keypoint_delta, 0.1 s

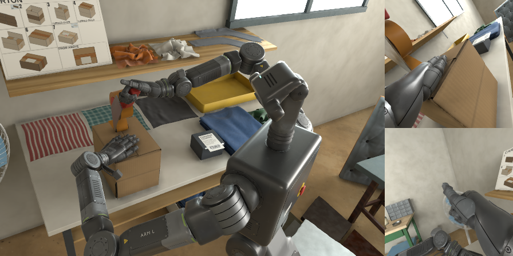R -154 578 862, -41 38 -83, -86 -45 22, 0, tips 67 94 80, 22 43 74, 5 40 70, -11 42 72, -30 55 83. L -173 869 910, 20 89 42, -38 46 -80, 27, tips 49 -106 74, 27 -143 97, 4 -153 103, -18 -144 99, -40 -123 85. Base. Camera 1805, 6 60 80, 99 -10 0

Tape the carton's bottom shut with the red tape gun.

R505505492498500500498500500t498502500i501501497m501502496r500501497l500500500 L500503501500500500497505493t500500500i500500501m500502502r500499497l500501501 B500500500
